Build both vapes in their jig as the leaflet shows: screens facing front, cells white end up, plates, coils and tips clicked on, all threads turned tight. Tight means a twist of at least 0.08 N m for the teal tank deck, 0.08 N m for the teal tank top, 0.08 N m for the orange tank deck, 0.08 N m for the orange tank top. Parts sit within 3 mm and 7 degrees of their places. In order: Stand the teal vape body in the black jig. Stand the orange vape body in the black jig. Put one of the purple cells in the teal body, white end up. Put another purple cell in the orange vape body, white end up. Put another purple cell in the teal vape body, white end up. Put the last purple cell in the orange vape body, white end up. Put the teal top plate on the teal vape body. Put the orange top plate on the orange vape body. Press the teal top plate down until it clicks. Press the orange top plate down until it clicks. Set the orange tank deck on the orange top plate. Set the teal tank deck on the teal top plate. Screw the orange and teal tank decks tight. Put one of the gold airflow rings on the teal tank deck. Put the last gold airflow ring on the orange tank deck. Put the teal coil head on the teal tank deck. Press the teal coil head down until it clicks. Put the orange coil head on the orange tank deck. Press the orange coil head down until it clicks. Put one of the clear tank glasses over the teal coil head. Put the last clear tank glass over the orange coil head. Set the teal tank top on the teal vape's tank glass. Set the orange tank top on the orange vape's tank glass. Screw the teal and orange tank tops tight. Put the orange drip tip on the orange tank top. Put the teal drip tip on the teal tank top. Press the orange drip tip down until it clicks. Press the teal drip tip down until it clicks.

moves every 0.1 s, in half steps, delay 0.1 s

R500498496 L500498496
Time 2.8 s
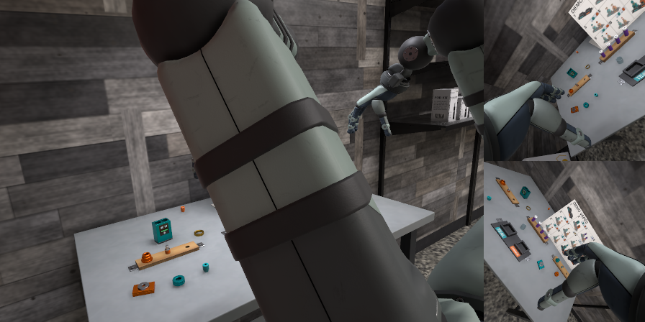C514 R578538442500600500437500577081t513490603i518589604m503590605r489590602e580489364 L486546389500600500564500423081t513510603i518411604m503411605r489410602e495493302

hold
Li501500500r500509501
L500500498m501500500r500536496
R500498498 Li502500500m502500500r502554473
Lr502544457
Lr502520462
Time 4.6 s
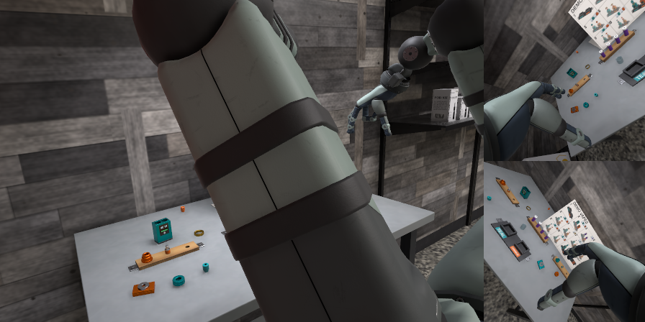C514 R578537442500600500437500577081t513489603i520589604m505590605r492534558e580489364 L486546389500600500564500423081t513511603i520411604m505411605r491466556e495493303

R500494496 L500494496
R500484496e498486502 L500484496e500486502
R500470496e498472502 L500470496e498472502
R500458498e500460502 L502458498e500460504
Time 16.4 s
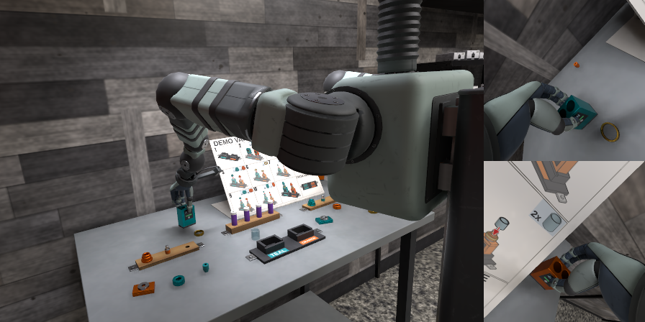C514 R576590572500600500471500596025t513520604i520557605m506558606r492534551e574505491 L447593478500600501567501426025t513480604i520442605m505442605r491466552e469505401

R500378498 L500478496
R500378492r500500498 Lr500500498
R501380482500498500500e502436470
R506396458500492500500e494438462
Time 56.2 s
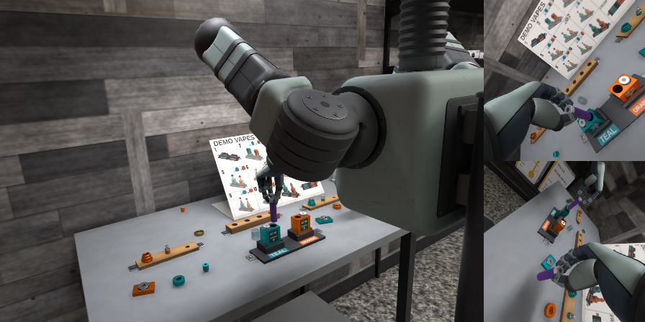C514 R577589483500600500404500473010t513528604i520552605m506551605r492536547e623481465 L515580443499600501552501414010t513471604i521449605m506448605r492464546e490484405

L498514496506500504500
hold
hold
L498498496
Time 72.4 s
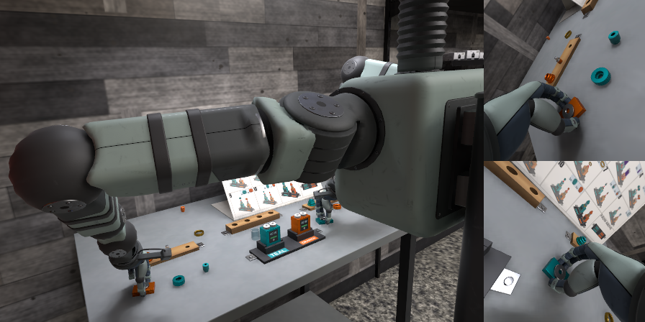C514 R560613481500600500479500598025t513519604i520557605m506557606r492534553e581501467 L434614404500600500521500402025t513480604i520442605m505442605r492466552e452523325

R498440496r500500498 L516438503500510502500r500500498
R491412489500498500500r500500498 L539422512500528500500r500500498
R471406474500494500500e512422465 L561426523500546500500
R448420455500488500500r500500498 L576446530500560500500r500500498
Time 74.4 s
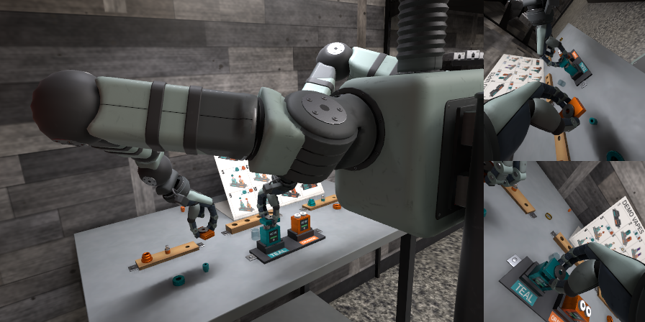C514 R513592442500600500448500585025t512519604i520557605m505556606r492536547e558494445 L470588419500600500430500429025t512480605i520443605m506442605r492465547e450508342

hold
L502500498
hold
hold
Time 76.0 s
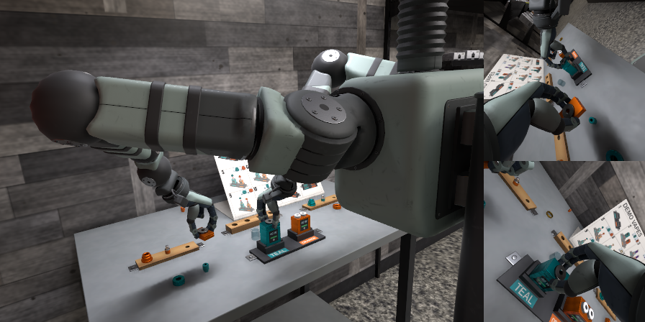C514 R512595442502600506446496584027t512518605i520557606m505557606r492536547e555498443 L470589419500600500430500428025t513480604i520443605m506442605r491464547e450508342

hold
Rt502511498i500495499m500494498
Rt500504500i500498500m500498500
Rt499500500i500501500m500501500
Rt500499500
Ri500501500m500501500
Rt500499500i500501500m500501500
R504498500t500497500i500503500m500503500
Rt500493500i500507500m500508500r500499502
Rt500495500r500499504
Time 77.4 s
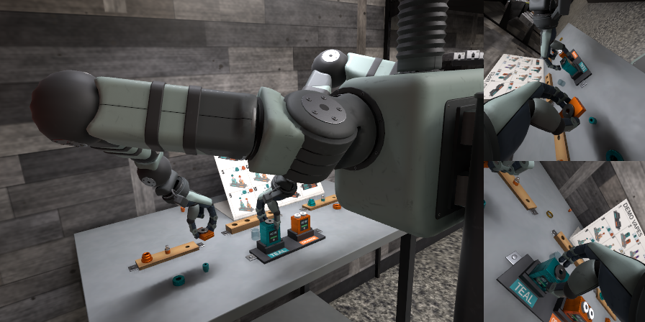C514 R512596442502600506446496584041t513512605i520565606m505565605r492534553e555498443 L470588419500600500430500428025t513480604i520443605m506442605r491464547e450508342

Rr500500502
R502500498
hold
R502496498
R504482500
R504468498
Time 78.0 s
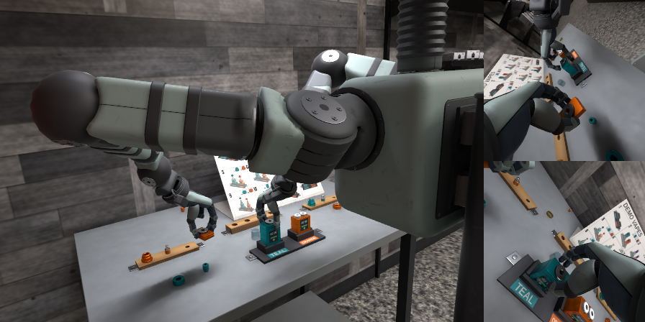C514 R512595442502600506446496584040t513513605i520565606m505565605r492534555e555497443 L470589419500600500430500428025t513480604i520443605m506442605r491464547e450508342

R511468489496500502500
R515476477494500502500
R520488471492500504500
R519498473494500504500
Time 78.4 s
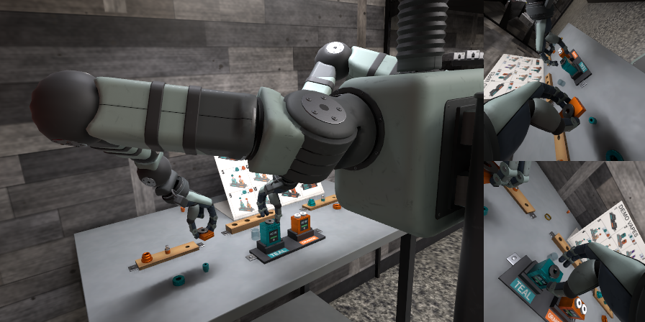C514 R515590438501600502446499584040t513513605i520565606m505565605r492534555e557493443 L470588419500600500430500428025t513480604i520443605m506442605r491464547e450508342

R513506483496500502500
R506510492
R502514498
R502514500
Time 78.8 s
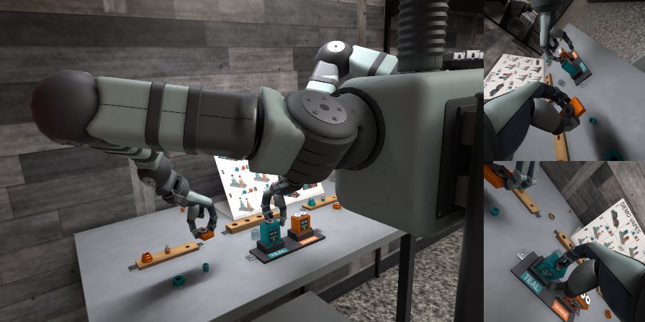C514 R516592436500600500446500584040t513513605i520565606m505565605r492534555e557494443 L470588419500600500430500428025t513480604i520443605m506442605r491464547e450508342

R504514498
R504518498i500501500
Rm500501501
R504514498
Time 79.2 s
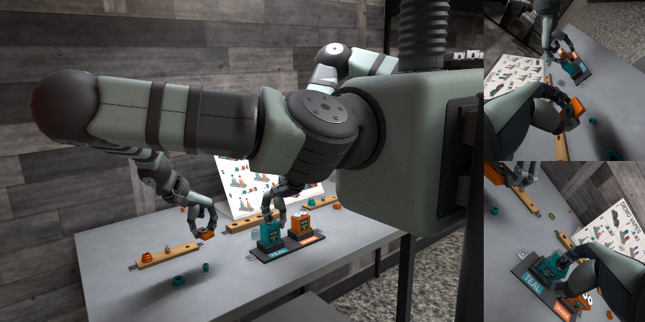C514 R516592437499600502446498584039t513513605i520565605m505564604r492534555e556495443 L470588419500600500430500428025t513480604i520443605m506442605r491464547e450508342

R504502498i500502501m500502502
R506488496
R504478498m500502501
R504472498
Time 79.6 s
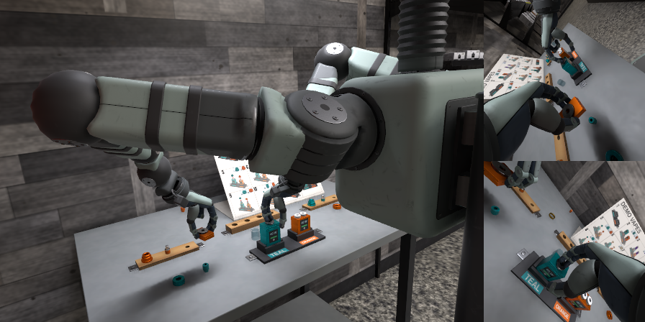C514 R516591436500600501446499584041t513513605i520566606m505566606r492534555e557493443 L469589419500600500430500428025t513480604i520443605m506442605r491464547e450508342

R504480498i500499500m500500499
hold
Rm500499500
hold
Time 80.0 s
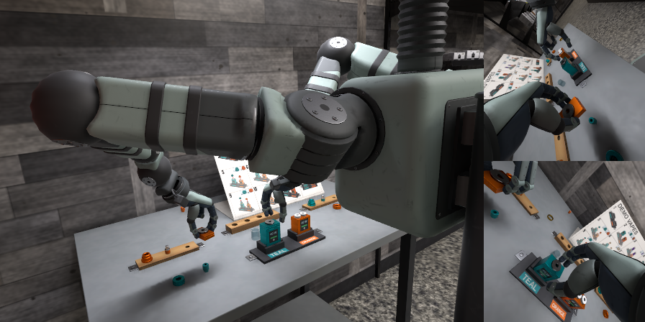C514 R516588436500600500446500584041t513513605i520566606m505566605r492534555e558492443 L470588419500600500430500428025t513480604i520443605m506442605r491464547e450508342

R506496502 L504496500
R518486509500492500500 L516484505500494500500
R533476522500482500500e546482545 L531474514500484500500
R562482543500466502500e586486581 L559478529500470502500
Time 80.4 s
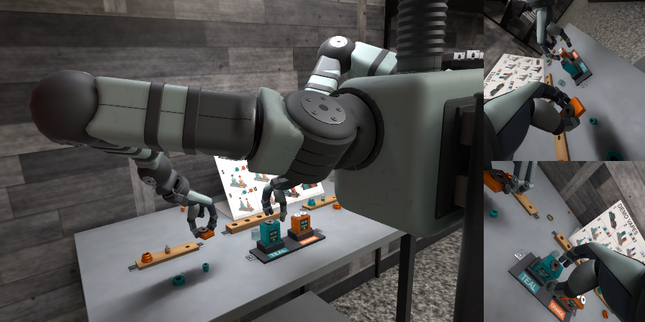C514 R519585438500600500441500581040t513513605i520566606m505566606r492534555e563489447 L472586420501600500434501425025t513480604i520443605m506442605r491464547e450507342

R585498563500452502500 L580490542500456502500
R593506567500450500500e655500602 L588496547500452500500
R585506563500454500500e670512585 L584496545500454500500
R579502558502454500500e690534570 L578498538500456500500
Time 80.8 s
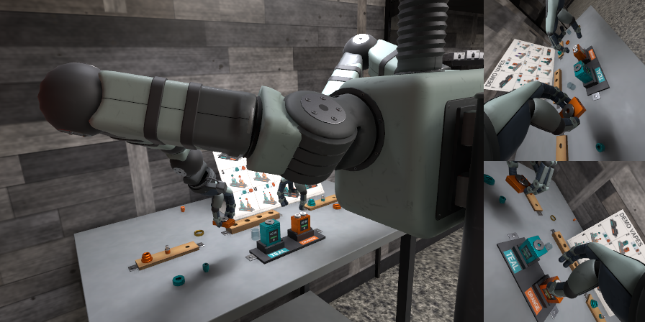C514 R536586451500600500418500557040t513513605i520566606m505566606r492534555e593489468 L489585430500600500461500408025t513480604i520443605m506442605r491464547e450503352

R579502556502454500500e706558549 L576498538502456500500
R581504558502452498500 L578498538502456500500
R585504561502450500500 L584498543500454500500
R587504565500448500500 L586496547500452500500e600450658
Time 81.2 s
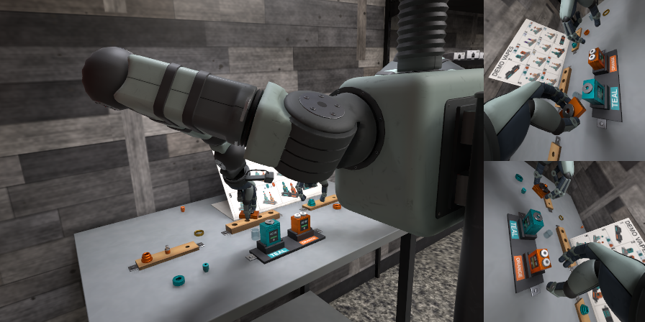C514 R550587462501600500405501530040t513513605i520566606m505566606r492534555e633500472 L502585437500600500488500401025t513480604i520443605m506442605r491464547e459495378

R589506565500448500500 L588496547500450500500e630460655
R591506567502446500500 L592498549500446500500e656474645
R589504563502446500500 L597500551502442500500e676490626
R573502550500456498500 L592510547502444500500
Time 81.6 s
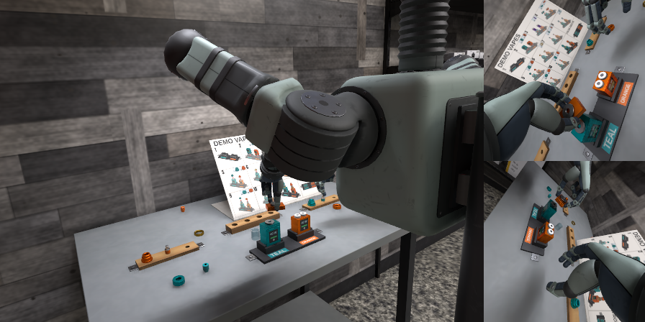C514 R568588476499600500400499493040t513513605i520566606m505566606r492534555e654507465 L521584448500600499524499403025t513480604i520443605m506442605r491464547e489488408

R552502535500468498500 L582524540502452500500
R525500517500482498500 L551534525500468500500
L522538509500484500500
L502526500
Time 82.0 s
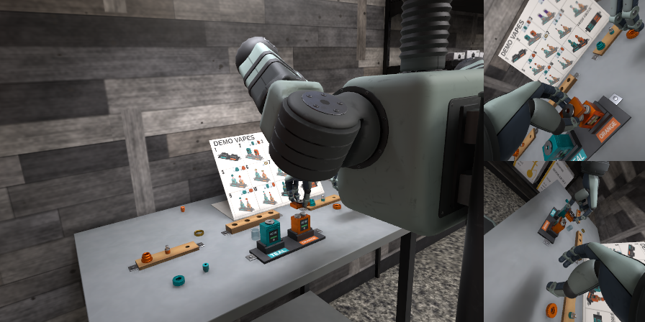C514 R578589483499600499404499473040t513513605i520566606m505566606r492534555e655507464 L536590456500600500551500414025t513480604i520443605m506442605r491464547e510494418

hold
hold
hold
L500502498504498500500
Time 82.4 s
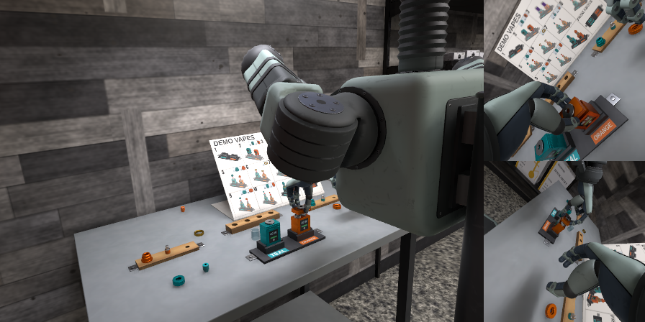C514 R577588482500600500404500473040t513513605i520566606m505566606r492534555e655507464 L536592456500600500552500415025t513480604i520443605m506442605r491464547e511496419

L496506500506496500500
L494506498
L496504498
L498506496
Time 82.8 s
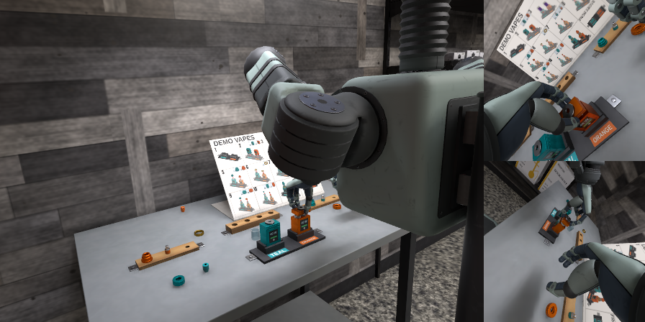C514 R578589483500600500404500473040t513513605i520566606m505566606r492534555e655507464 L535593456499600502553502415025t513480604i520443605m506442605r491464547e512497419

L500508496
L500510498
L500508498
hold
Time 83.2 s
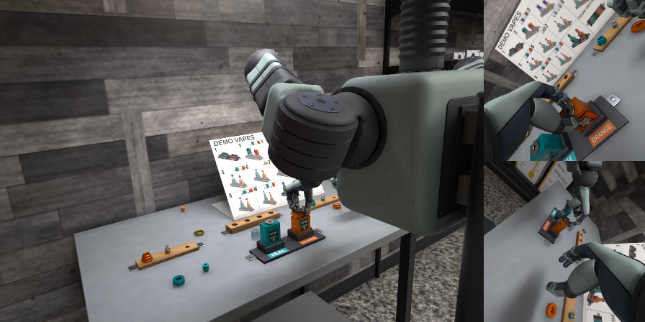C514 R578589483500600500404500473040t513513605i520566606m505566606r492534555e655507464 L535595456499600502553502415025t513480604i520443605m506442605r491464547e513498420

L500502496
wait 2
Lt501489498i500506499m499505498
L500500498t500496500i500502500m500502500
Lt500501500i500499500m501500500
Lm500499500
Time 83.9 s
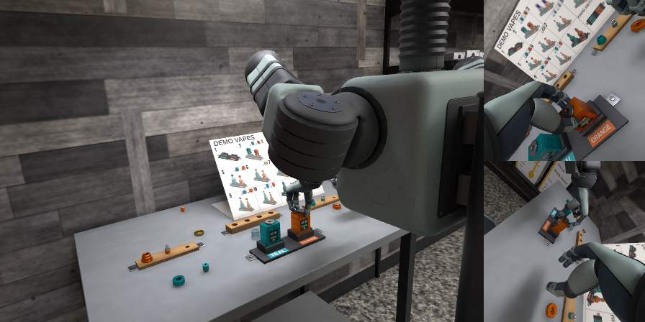C514 R578589483500600500404500473040t513513605i520566606m505566606r492534555e655507464 L535596456499600502553502415028t512482605i520441606m506441605r491464547e513498420

Li500499500m500499500
Lt501500500i500499500m500499500
Lt501503500i500497500m500497500
L498498496t501507500i500493500m500494500r500501502
Lt500506500r500501504
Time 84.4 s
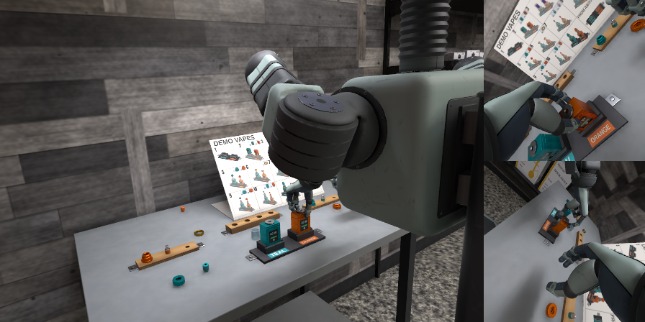C514 R578589483500600500404500473040t513513605i520566606m505566606r492534555e655507464 L536596456499600502553502415034t513485605i520438606m506438605r491464548e513498420

Lt500503500r500501504
Lr501501505
Lt500499500
Lr500501503
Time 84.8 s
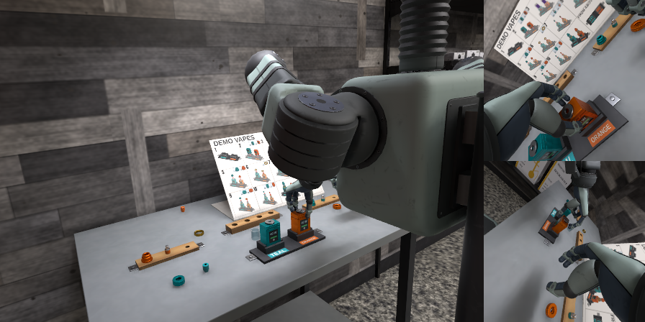C514 R578589483500600500404500473040t513513605i520566606m505566606r492534555e655507464 L535596456499600502553502415040t513487605i520434606m506434605r492466554e513498420

Lr500501502
hold
L500500498
L500498498
L500484496
L500468494
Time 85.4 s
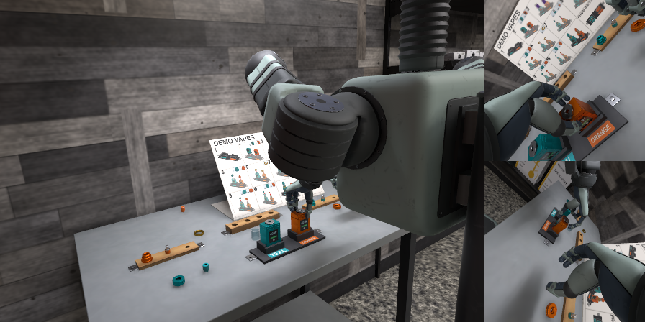C514 R578589483500600500404500473040t513513605i520566606m505566606r492534555e655507464 L536595456499600502553502415040t513487605i520434606m506434605r492466555e512498420

L507468486
L513478477498500500500
L518490471496500500500
L515498473
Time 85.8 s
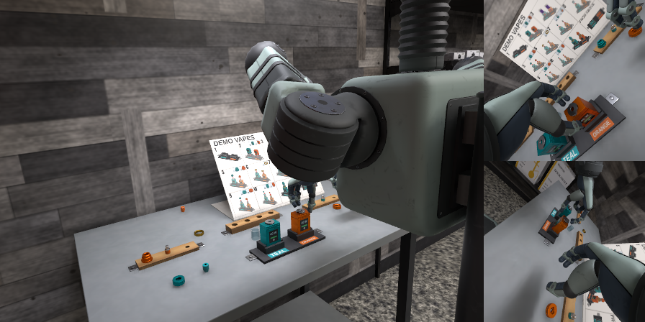C514 R578588482500600500404500473040t513513605i520566606m505566606r492534555e655507464 L538590453500600501553501415040t513487605i520434606m506434605r492466555e514494418

L511506481
L504510492
L498514496
L498514498
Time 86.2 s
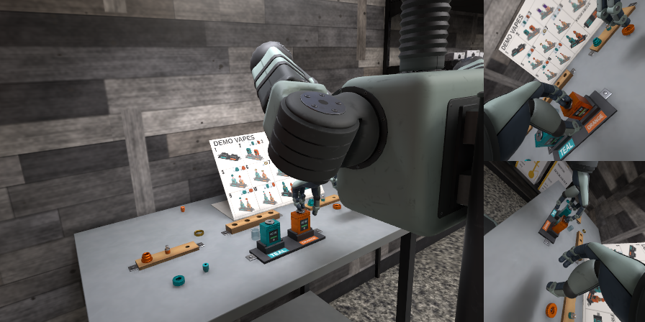C514 R578589483500600500404500473040t513513605i520566606m505566606r492534555e655507464 L539592451500600501553501415040t513487605i520434606m506435605r492466555e516495419

L498514496
L498518496i499500500
L498520496
L500516496
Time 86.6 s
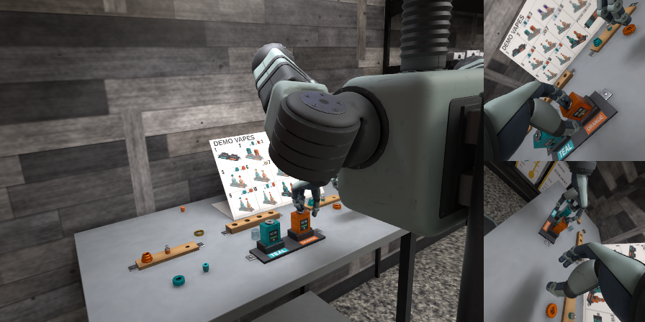C514 R578588482500600500404500473040t513513605i520566606m505566606r492534555e654507464 L539593451499600503553503416039t513487605i520435605m505436604r492466555e516496419

L500504494494500498500m500498501e490506501
L500490494m500497501e486498497
L498480496i500499500
L498472496
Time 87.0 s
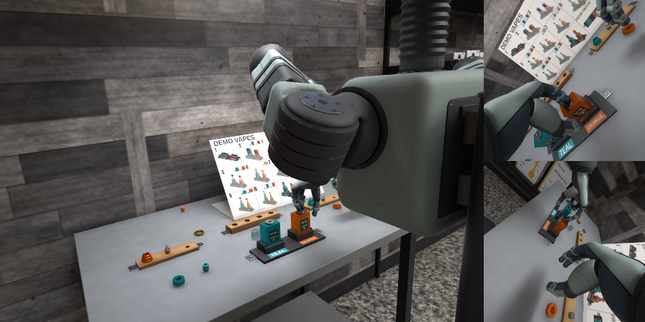C514 R577589483500600499404500473040t513513605i520566606m505566606r492534555e654507464 L539591451500600500553500415040t513487605i519434605m505434605r492466555e515495419

L500480494m500501500
Lm500501500
Li500501500
hold
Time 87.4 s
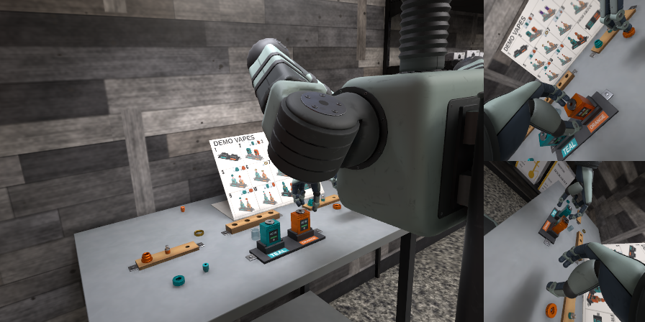C514 R578588482500600500404500473040t513513605i520566606m505566606r492534555e655507464 L539588451500600500553500415040t513487605i520434605m505434605r492466555e514493418

L498498498
hold
R494502504500504500500m500501500 L494486496t500501500i500499500
R485508517502514500500 L486468495e493464482
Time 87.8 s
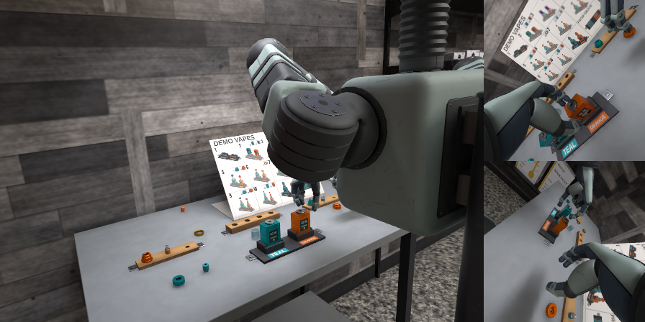C514 R577589484500600499403500475040t513513605i520566606m505566606r492534555e654507464 L539587451500600500553500415040t513487605i520434605m505434605r492466555e513492417

R472516537502530500500 L456464492500506500500e468448468
R461524554500544500500 L417480486500512500500e422466464
R450530567500552500500 L387500480500516500500e380492459
R442534575500558500500 L373514477500518498500
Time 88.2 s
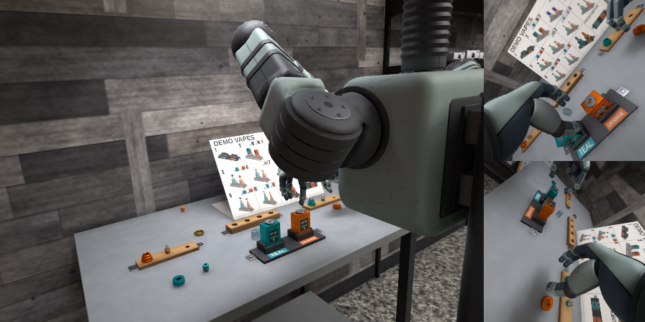C514 R568595496500600499400500508041t513513605i520566606m505566606r492534555e647508469 L521584448500600500546500411041t513488605i520434605m505434605r492466555e499485410

R442532575502558502500 L371518477500518498500
R448530569502554502500 L373520477500518500500
R461524556502546502500 L375518475500518500500
R474516539502534500500 L377518475500518500500
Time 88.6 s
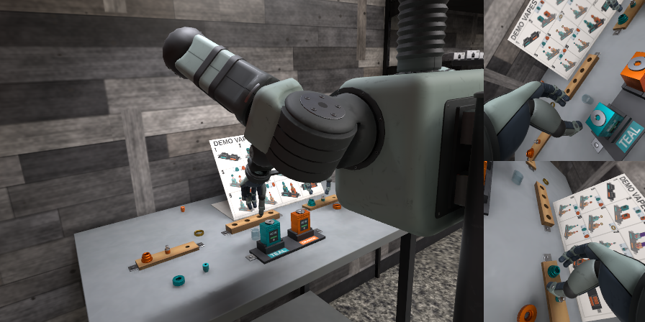C514 R558601510500600499410500543041t513513605i520566606m505566606r492534555e634512475 L494588444500600500534500406041t513488605i520434605m505434605r492466555e469490391

R483508523502520500500 L375518477500520500500
L373518479502520500500
L371518479502520500500e446554385
R502498498 L373518479500518500500
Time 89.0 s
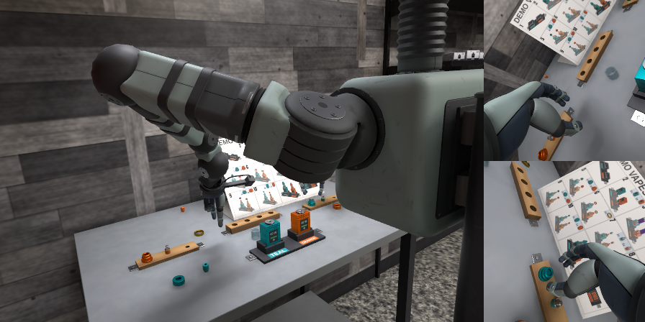C514 R557602512500600500412500548041t513513605i520566606m505566606r492534555e631513476 L470592440501600500523500403041t513488605i520434605m505434605r492466555e452500364

L373518479500518502500
L375518481502520502500
L377518481500520500500
L381518482500518500500
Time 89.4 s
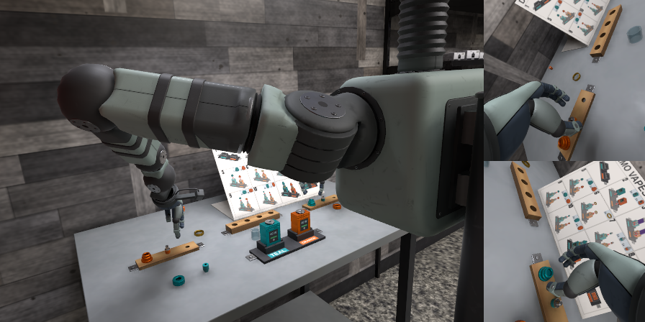C514 R557602512500600500412500548041t513513605i520566606m505566606r492534555e631513476 L443596436500600500509500400041t513488605i520434605m505434605r492466555e449506354

L405520483500514500500
L441528489
L472526495500504502500
hold
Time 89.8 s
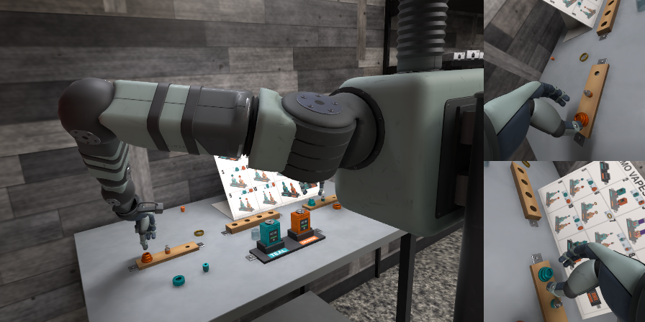C514 R556602512500600500412500548041t513513605i520566606m505566606r492534555e631513476 L429601433500600500502500400041t513488605i520434605m505434605r492466555e449511356

hold
hold
hold
hold
R498518498e494518504 L496518498
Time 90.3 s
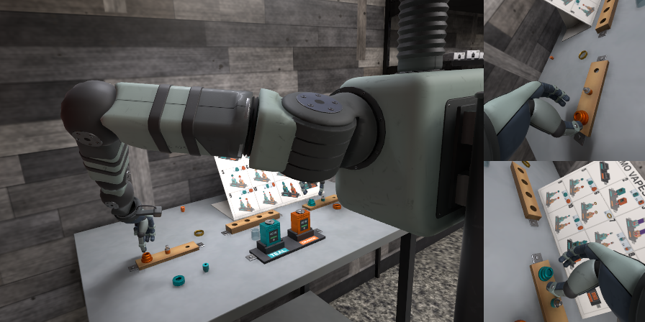C514 R557602512500600500412500548041t513513605i520566606m505566606r492534555e631513476 L429602433500600500502500400041t513488605i520434605m505434605r492466555e449511356

R494536496 L490536495
R496542498500502500500 L492542496
R498534500 L498534498
R500520498 L502520498
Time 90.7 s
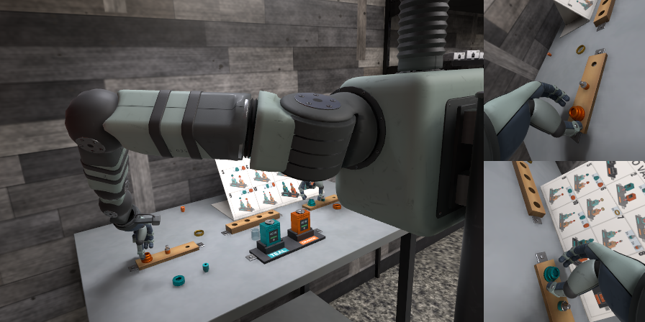C514 R556609512500600500412500548041t513513605i520566606m505566606r492534555e628518477 L427608433500600500502500400041t513488605i520434605m505434605r492466555e448515359

hold
L502498498
hold
Rt500502500i500497500m500498500 Lt500498500i500502500m500502500
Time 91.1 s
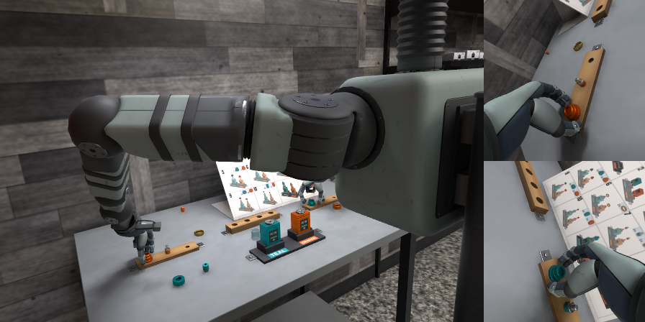C514 R556610512500600500412500548041t513513605i520566606m505566606r492534555e628518477 L427610433500600500502500400041t513488605i520434605m505434605r492466555e448516360

Rt500505500i500494500m500494500 Lt500495500i500505500m500505500
Ri500494500 Lt500495500m500505500
Rt500505500i500493500m500494500 Lt500495500i500505500m500505500
Rt500504500i500493500m500494500 Lt500495500i500505500m500505500
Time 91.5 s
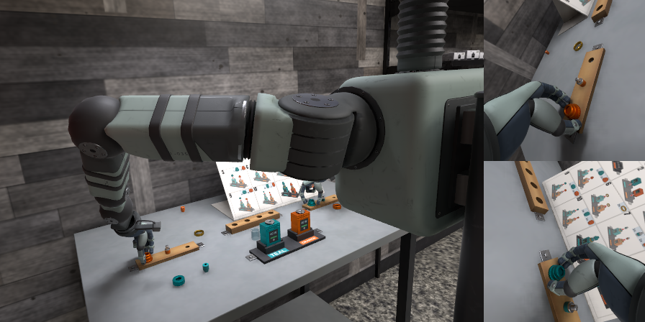C514 R555610512500600500412500548030t513517605i520559606m505560606r492534555e628518477 L427610433500600500502500400031t513483605i520439605m505440605r492466555e448516360

Rt500504500i500493500m500494500 Lt500496500i500505500m500505500
Rt500504500i500493500m500494500 Lt500496500i500505500m500505500
Rt500505500i500497500m500494500 L502498498t500495500i500505500m500505500
Rt499500500m500494500 Lt500495500i500505500m500506500
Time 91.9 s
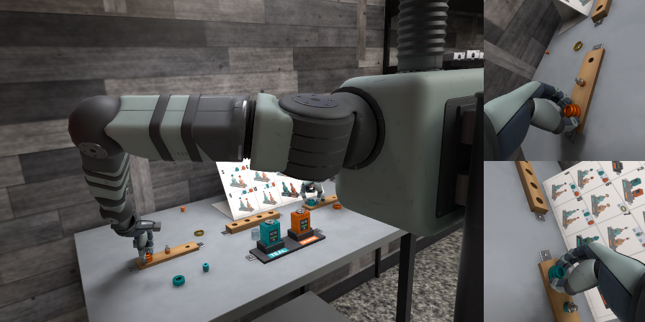C514 R555610512500600500412500548021t513521605i520554606m505554606r492534555e628518477 L427610433500600500502500400022t513479605i520444605m505444606r492466555e448516360

R504500498t500504499i499495499m500498499 Lt500499499i500501499m500501499
Rt501509498i499493498m500496498r500500498 Lt500494498i500502499m500503498
Rt501514496i499492497m500495496 Lt501490497i499504499m500505497r500500498
R504496496t501512497m500494497r500500497 L502494496t501488497i499505499m500507497
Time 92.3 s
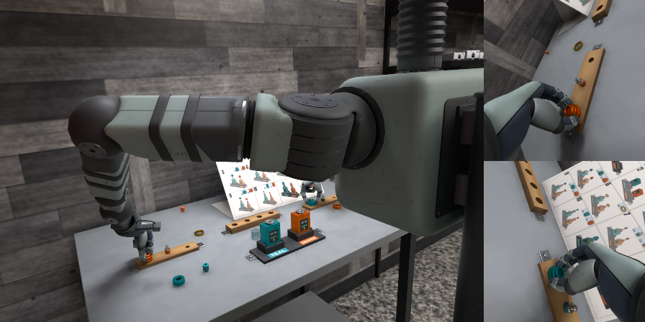C514 R555610512500600500412500548019t513521605i520552606m505554606r492534554e628518477 L427610433500600500502500400020t513477604i520445605m505445605r492466555e448516360

R506478494500498500500 L506476496r500500497
R511456489500492500500m500492497r500500498 L514454497i499506498e499484480
R528442463500472500500i498492498r500500498 L548444495r500500498e502470470
R547442436500452500500 L585446491m500506498r500500498e504466466
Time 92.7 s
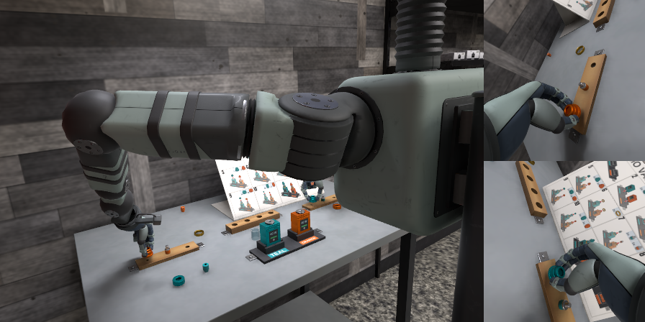C514 R558603509500600500409500541019t512522604i521552606m506554606r492534551e633514476 L431604433500600500502500400018t513477604i519445605m505446605r492466552e448512355

R562448421500440500500m499493497r500500498 L611454488500502500500e504472464
R565452417500436500500 L619458488500504500500r500500498e504478470
R560456419498438500500t502512497r500500498 L621462488
R556460425498442500500 L621464488r500499498
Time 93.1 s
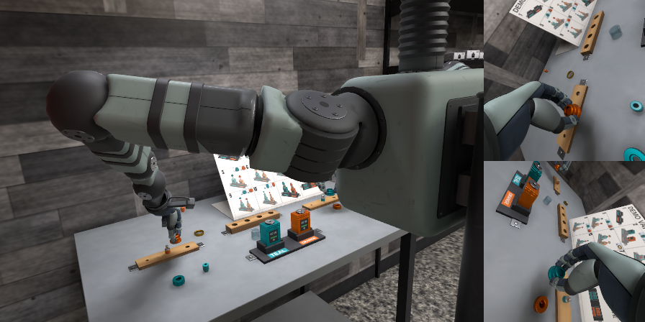C514 R571593492500600500400500498019t512522604i520552606m505554605r492534549e648508468 L455595431499600500500500400018t513477604i519445605m505446605r492466550e449507348

R543468442500454500500 L619464488500502498500
R530478460500468498500r500501499 L619464488500504500500
R517488479498482498500 L620466496
L622472507498504500500r500499499
